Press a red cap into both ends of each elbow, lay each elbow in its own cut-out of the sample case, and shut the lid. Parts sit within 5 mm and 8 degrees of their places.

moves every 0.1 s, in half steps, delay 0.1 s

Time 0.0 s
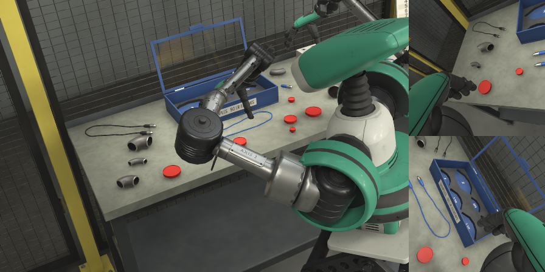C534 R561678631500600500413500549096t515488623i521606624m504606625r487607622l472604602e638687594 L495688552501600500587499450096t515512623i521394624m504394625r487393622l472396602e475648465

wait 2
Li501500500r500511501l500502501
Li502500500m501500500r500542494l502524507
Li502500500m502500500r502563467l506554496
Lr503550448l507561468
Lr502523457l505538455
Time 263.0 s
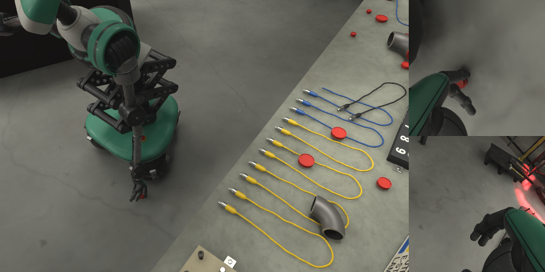C550 R291682494500600500473500404042t515518624i523575625m506575625r490540566l478539559e266687576 L410871452469564430478423440096t515536606i523371612m504433626r485371612l472430610e422738485

hold
hold
Lr503499500
hold
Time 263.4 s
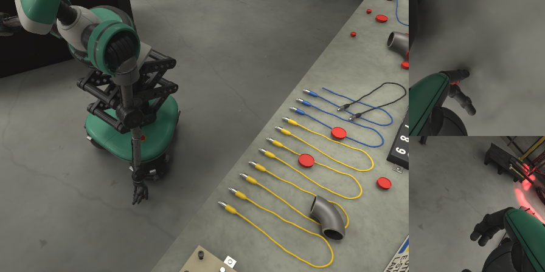C550 R291683494500600500473500404042t515518624i523575625m506575625r490540566l478539559e266687576 L413870446475563427484422439096t515536606i524370610m504433626r477359600l472430610e420738481

Li500499499
hold
hold
Lr503506506
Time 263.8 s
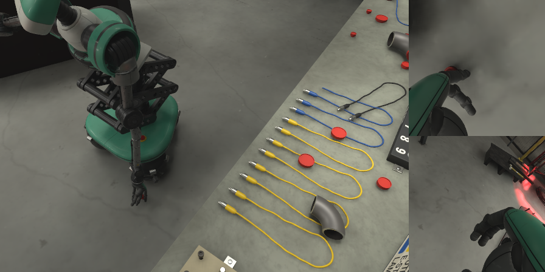C550 R291682494500600500473500404042t515518624i523575625m506575625r490540566l478539559e266687576 L412870446474563427484422439096t515536606i524371611m504433626r478358601l472430610e420738480

hold
hold
L484500546
L483496544
L481488538496518499500r504502502
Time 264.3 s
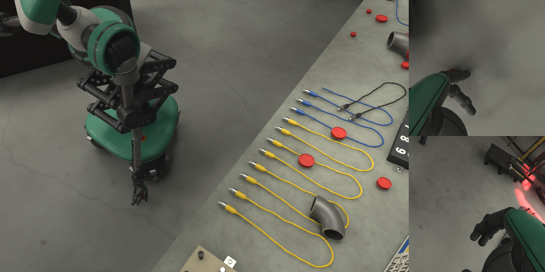C550 R290682494500600500473500404042t515518624i523575625m506575625r490540566l478539559e266687576 L414870448473564428481423439096t515536606i524371611m504433626r473367608l472430610e423738483

L473478526
L485472501496506499500
L491476497498506494500
L485482501502508493500
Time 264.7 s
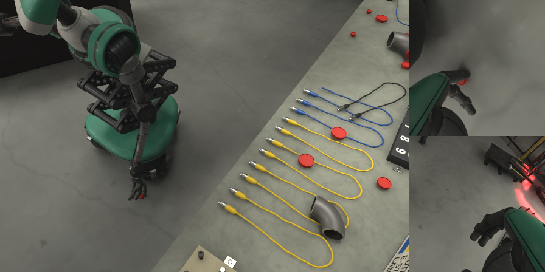C550 R291682494500600500473500404042t515518624i523575625m506575625r490540566l478539559e266687576 L409866452468564430475423441096t515536606i524371611m504433626r480363605l472430610e435738492

L484484503503508491500
L486488503504508492500
L491492503504506494500e509498489
L494496502e508498487
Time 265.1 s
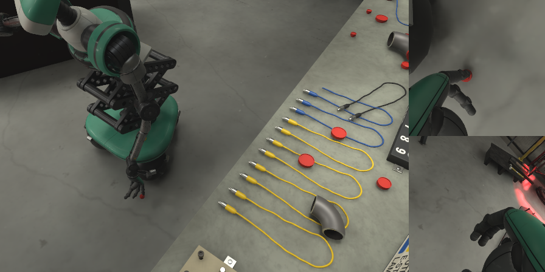C550 R291682494500600500473500404042t515518624i523575625m506575625r490540566l478539559e266687576 L406864453468568434469426440096t515536606i524371611m504433626r480363605l472430610e438737492

L496498501499502498500
hold
L500500500500500500500
hold
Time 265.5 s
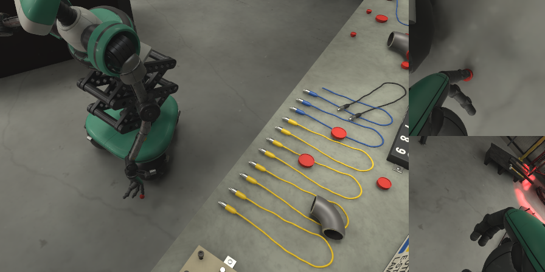C550 R291682494500600500473500404042t515518624i523575625m506575625r490540566l478539559e266687576 L406863453468568434467427440096t515536606i524370611m504433626r480363605l472430610e439737491

Li500497498m500497500r502498499
Li498506504m501496499r503494494
Lm501492502r502494494
Li499507505m501492502r501495494
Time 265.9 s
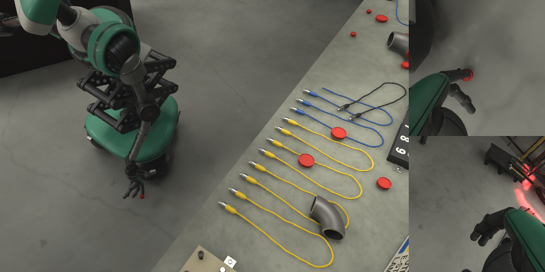C550 R291682493500600500473500404042t515518624i523575625m506575625r490540566l478539559e266687576 L406863453468568434467427440096t515536606i523373613m504430625r482359601l472430610e439737491

Li500507504m500492502r500497497
Li500507504m500492501
Li500507504m500492501
Li500507503m500492501
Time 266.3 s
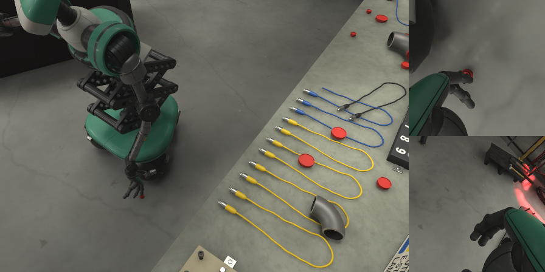C550 R291682493500600500473500404042t515518624i523575625m506575625r490540566l478539559e266687576 L406863453468568434467427440096t515536606i523382618m504419628r482355597l472430610e438737491

Li500507503m500492500
Li499507503m500492500
Li499507503m500492500
Li499508503m500492500
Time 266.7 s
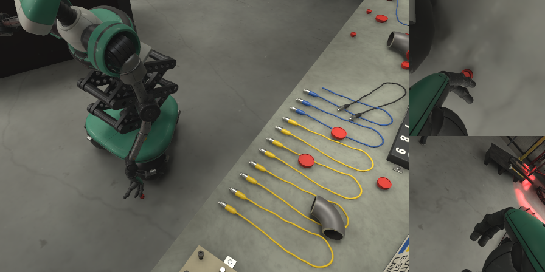C550 R291682493500600500473500404042t515518624i523575625m506575625r490540566l478539559e266687576 L406863453468568434467427440096t515536606i522392623m504407629r482355597l472430610e438737491

Li500508502m500492499
Li500507502m500493499
L503500501500496500500i500507502m500493499
L506500504501490502500i500507501m500493499
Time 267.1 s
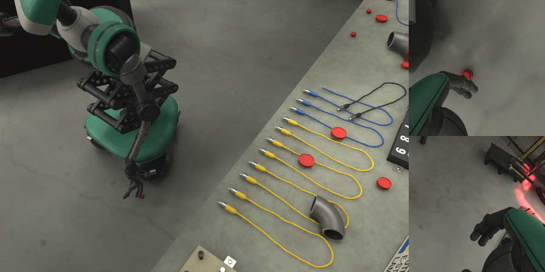C550 R291682493500600500473500404042t515518624i523575625m506575625r490540566l478539559e266687576 L406863453468568434467427440096t515536606i522400625m504399628r482355597l472430610e438737491

L511500507501482504500i500504501m500493499
L515500508501472504500i500503500m500494498
L518500511501466504500i500503500m500495498
L518502511502464506500i500502500m500495498
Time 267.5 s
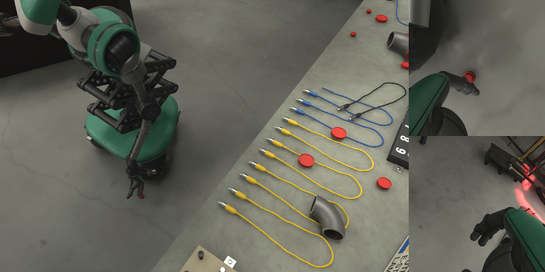C550 R291682493500600500473500404042t515518624i523575625m506575625r490540566l478539559e266687576 L409864454480568430481427434096t515536606i522407626m504390626r482355597l472430610e439737494

L520502510502462506500i500502500m500495498
L518502511501462504500i500502500m500497499
L518500511501462504500
L520500510502464506500i500502500
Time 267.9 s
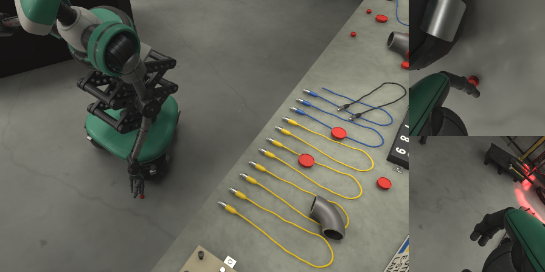C550 R291682493500600500473500404042t515518624i523575625m506575625r490540566l478539559e266687576 L413864456495569428500428431096t515536606i522409626m504385624r482355597l472430610e438737496

L520500510502464506500i500502500
L518500509501464504500
L518502509501462504500i500502500
L520502508502462506500
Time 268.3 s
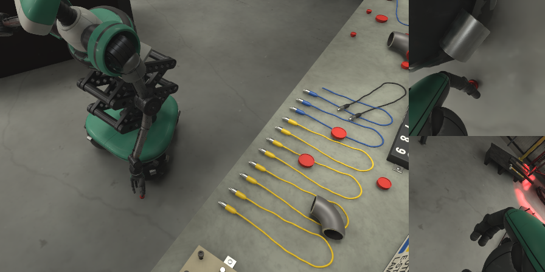C550 R291682493500600500473500404042t515518624i523575625m506575625r490540566l478539559e266687576 L418864458512570430522429433096t515536606i521411626m504385624r482355597l472430610e438737499

L520500508502464506500
L520500508502464506500i500501500e492500515
L520500508503464503500
L520500508503464503500
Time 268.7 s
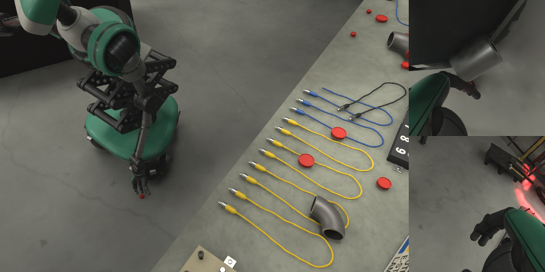C550 R291682493500600500473500404042t515518624i523575625m506575625r490540566l478539559e266687576 L423865460528572437543431441096t515536606i521413626m504385624r482355597l472430610e437737502

L519500506501464504500i500501500
L520502508502462506500
L521502508502462506500
L521500506501464504500
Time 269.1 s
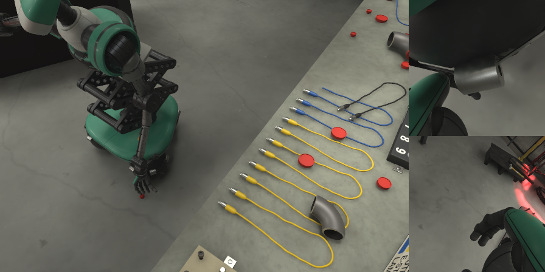C550 R291682493500600500473500404042t515518624i523575625m506575625r490540566l478539559e266687576 L429865462543575449561434456096t515536606i521414626m504385624r482355597l472430610e436737504

L519500506501464504500
L519500506502464506500
L517500507501470504500
L514500504501480502500
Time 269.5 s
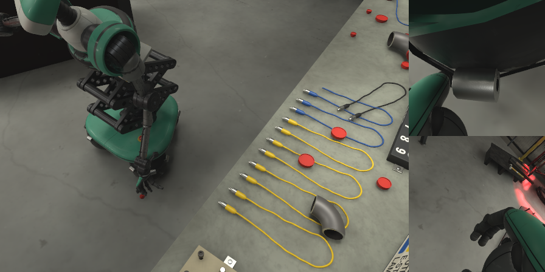C550 R291682493500600500473500404042t515518624i523575625m506575625r490540566l478539559e266687576 L433865463551576461572437471096t515536606i521414626m504385624r482355597l472430610e436737504

L507500502501488502500
hold
L500500500
hold
hold
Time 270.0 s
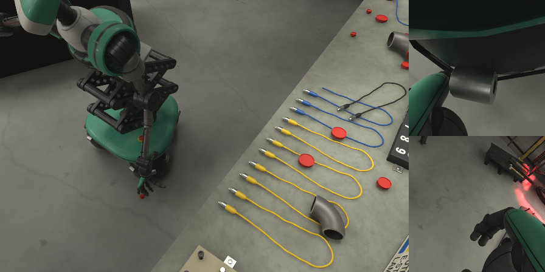C550 R291682493500600500473500404042t515518624i523575625m506575625r490540566l478539559e266687576 L434865464553577465574438476096t515536606i521414626m504385624r482355597l472430610e436737504

L497500499500504500500
L494500496499512498500
L492502488501524496500
L487502481501538496500
L482502478501546496500
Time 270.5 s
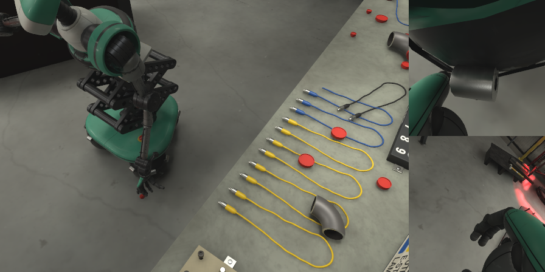C550 R291682494500600500473500404042t515518624i523575625m506575625r490540566l478539559e266687576 L433866462550576459569436467096t515536606i521414626m504385624r482355597l472430610e436737502

L482502477500548494500
L484504476500548494500
L482504477501546496500
L484502476501546496500
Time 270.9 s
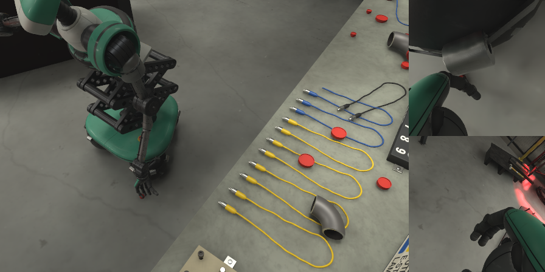C550 R291682493500600500473500404042t515518624i523575625m506575625r490540566l478539559e266687576 L429866457538574445553434447096t515536606i521414626m504385624r482355597l472430610e436737497

L484502476500546494500e492502477
L487502481501540496500
L487502485499528498500
L495500491499516498500
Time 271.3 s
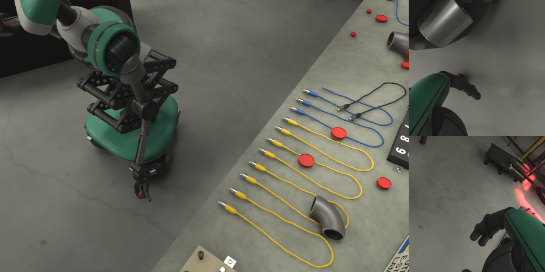C550 R291682493500600500473500404042t515518624i523575625m506575625r490540566l478539559e266687576 L424867452519573435529432432096t515536606i521414626m504385624r482355597l472430610e436738491

hold
hold
hold
L501502502
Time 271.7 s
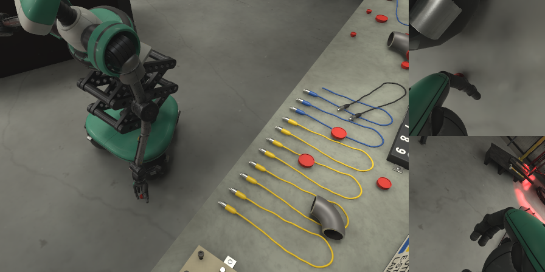C550 R291682493500600500473500404042t515518624i523575625m506575625r490540566l478539559e266687576 L423867451516573434525432431096t515536606i521414626m504385624r482355597l472430610e436738491

L501504504
L500508506
L500510506
L497512505
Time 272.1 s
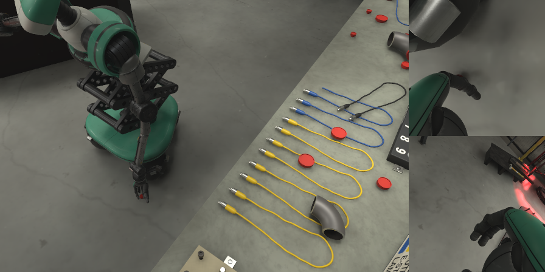C550 R291682493500600500473500404042t515518624i523575625m506575625r490540566l478539559e266687576 L424869452517573434525432431096t515536606i521414626m504385624r482355597l472430610e433738490

L499512503
L499512503
L500510500
L500506500
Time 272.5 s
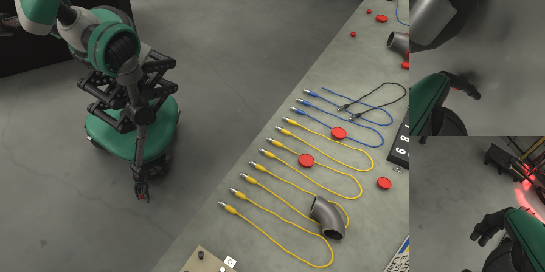C550 R291682493500600500473500404042t515518624i523575625m506575625r490540566l478539559e266687576 L423871452517573434526432432096t515536606i521414626m504385624r482355597l472430610e429738486

L500504500
L500502500
hold
hold
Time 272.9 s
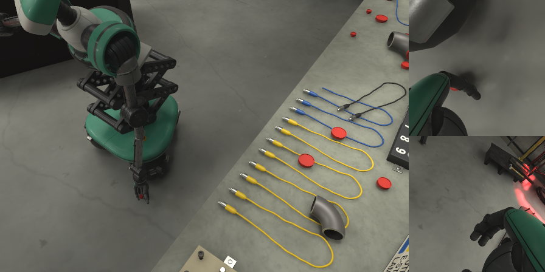C550 R291682493500600500473500404042t515518624i523575625m506575625r490540566l478539559e266687576 L423872452517573434525432431096t515536606i521414626m504385624r482355597l472430610e425738483

hold
Lr501505505
Lr502505505
Lr502505505
Lr501505505
Lm499499500r502505505
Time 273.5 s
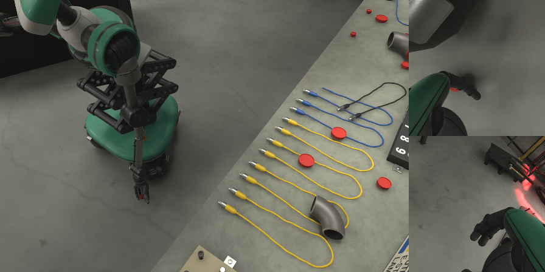C550 R291682493500600500473500404042t515518624i523575625m506575625r490540566l478539559e266687576 L423872452517573434525432431096t515536606i521414626m504386624r484359602l472430610e425738483

Lr502505505
Lm499497499r503505505
Lm499496499r502505504
Lm500499499r500506504
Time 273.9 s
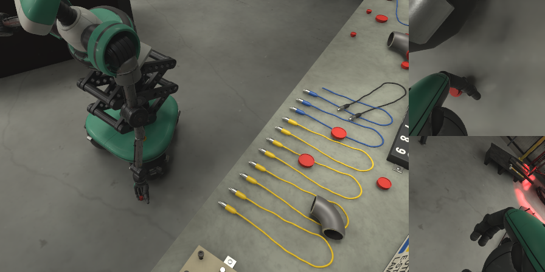C550 R291682493500600500473500404042t515518624i523575625m506575625r490540566l478539559e266687576 L423872452517573434525432431096t515536606i521414626m504385624r486365607l472430610e425738483

Lm500501500r499506504
Lr499506504
Lr500506504
Lr500505503
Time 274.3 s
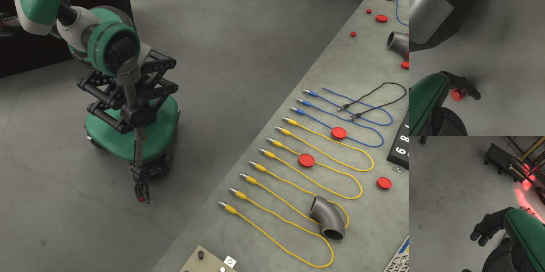C550 R291682493500600500473500404042t515518624i523575625m506575625r490540566l478539559e266687576 L423872452517573434525432431096t515536606i521414626m503384624r486372612l472430610e425738483

Lm501501500r500504502
hold
Lr500502501
hold
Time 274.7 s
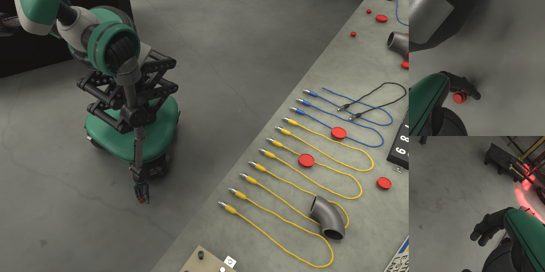C550 R291682493500600500473500404042t515518624i523575625m506575625r490540566l478539559e266687576 L423872452517573434525432431096t515536606i521414626m504385624r486378616l472430610e425738483

hold
hold
hold
L499498503
L499496504
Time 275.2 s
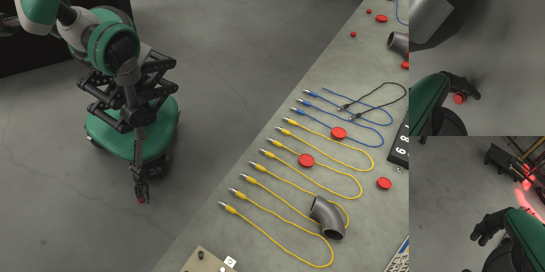C550 R291682493500600500473500404042t515518624i523575625m506575625r490540566l478539559e266687576 L423872452517573434525432431096t515536606i521414626m504385624r486379616l472430610e426738484

L498490507
L497482505
L501474502
L502470499
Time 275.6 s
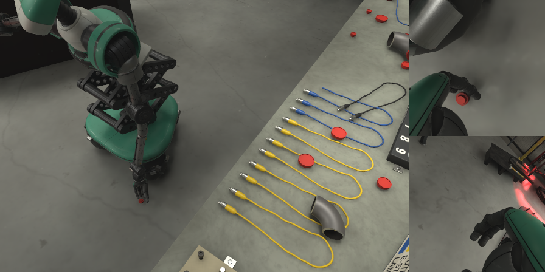C550 R291682493500600500473500404042t515518624i523575625m506575625r490540566l478539559e266687576 L423869454517573434526432431096t515536606i521414626m504385624r486379616l472430610e434738491

L501476502
L501484502
L500492500
hold
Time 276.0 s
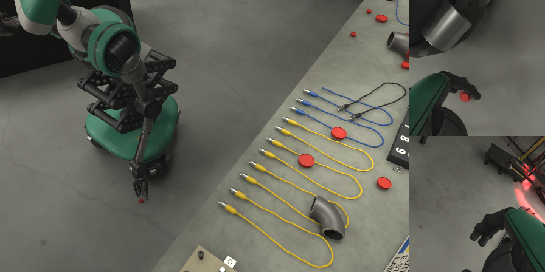C550 R291682493500600500473500404042t515518624i523575625m506575625r490540566l478539559e266687576 L423865454517573434525432431096t515536606i521414626m504385624r486379616l472430610e439737495

hold
hold
Lt500497505i500479495m500497495r502503499l498476497
Lt500493507i499467489m500493493r502497495l498456486
Lt500499501i500464484m500487488r501493492l498453476
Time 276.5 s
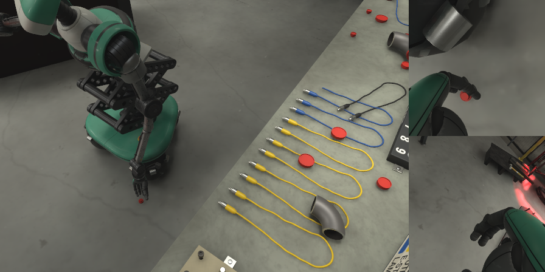C550 R291682493500600500473500404042t515518624i523575625m506575625r490540566l478539559e266687576 L423865454517573434525432431096t515536607i521409626m504385623r486380616l472424610e439737495

Lt500503496i500479488m500491492r500489490l499472481
Lt502505495m500494494r500493493l500489489
Lt500502497i500494495m500495495r500496496
Lt499501499l500496495
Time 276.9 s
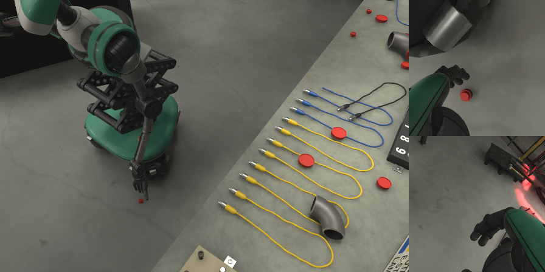C550 R291682493500600500473500404042t515518624i523575625m506575625r490540566l478539559e266687576 L423865454517573434525432431096t516536607i521374610m504374612r487371606l470379588e439737495

hold
hold
Lm500502503l497503503
Ll497503504
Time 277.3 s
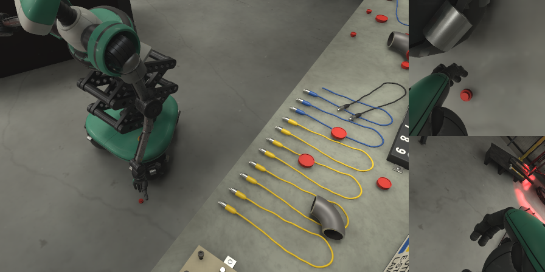C550 R291682493500600500473500404042t515518624i523575625m506575625r490540566l478539559e266687576 L423865454517573434525432431096t515536606i521370607m504370608r487370605l469375584e439737495

Lm499504503l498502502
Lm498505503l497502502
Ll497504505
Lm499504503l498505505
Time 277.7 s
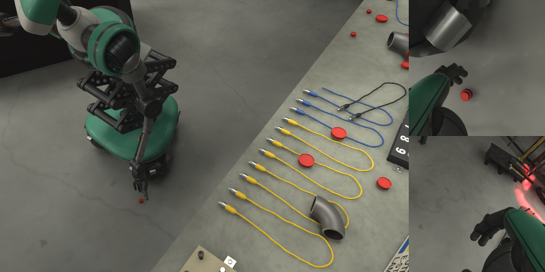C550 R291682493500600500473500404042t515518624i523575625m506575625r490540566l478539559e266687576 L423865454517573434525432431096t515537606i521370607m503374612r487370605l467379589e439737495

Lm500504503l498505505
Lm500504502l498505504
Lm500504502l498505504
Lm500504502l498505504
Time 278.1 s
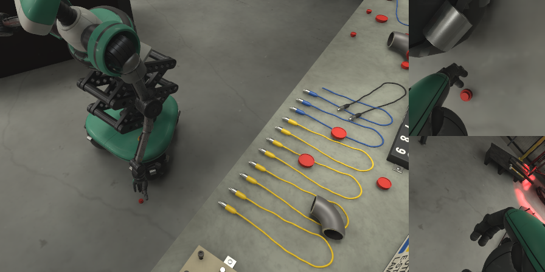C550 R291682493500600500473500404042t515518624i523575625m506575625r490540566l478539559e266687576 L423865454517573434525432431096t515537606i521370607m502379615r487370605l463386595e439737495

Lm500504502l498505504
Lm500504502l499505504
Lm501502502l500505503
Lm501502502l501505503
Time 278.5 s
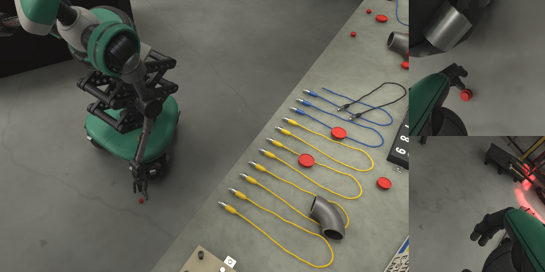C550 R291682493500600500473500404042t515518624i523575625m506575625r490540566l478539559e266687576 L423865454517573434525432431096t515537606i521370607m503384617r487370605l461392600e439737495

Lm501502502l502505503
Lm501502502l502505503
Lm501502502l502505503
Lm500502502l502505502
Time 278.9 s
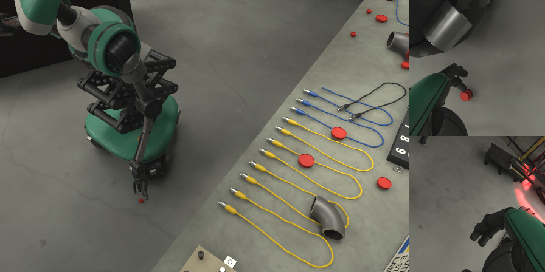C550 R291682493500600500473500404042t515518624i523575625m506575625r490540566l478539559e266687576 L423865454517573434525432431096t515537606i521370607m504386620r487370605l463399604e439737495

Lm500502502l502505502
Lm500502502l502505502
Lm500502502l502505502
Lm500502502l502505502
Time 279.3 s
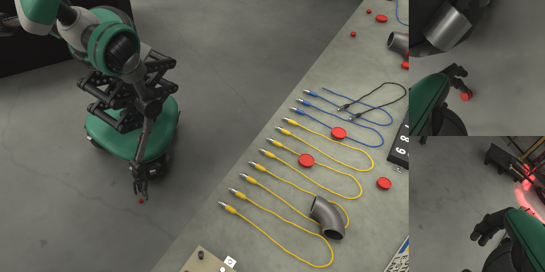C550 R291682493500600500473500404042t515518624i523575625m506575625r490540566l478539559e266687576 L423865454517573434525432431096t515537606i521370607m504389623r487370605l465406607e439737495

Lm500502502l501505502
Lm500501501l501505502
Ll502505501
Ll502505501
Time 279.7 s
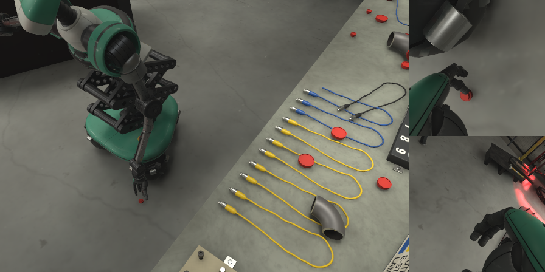C550 R291682493500600500473500404042t515518624i523575625m506575625r490540566l478539559e266687576 L423865454517573434525432431096t515537606i521370607m504391625r487370605l467412610e439737495

Ll501504501 B506501500
Ll501505501 B515503500
B521505500
Ll501502500 B522505500
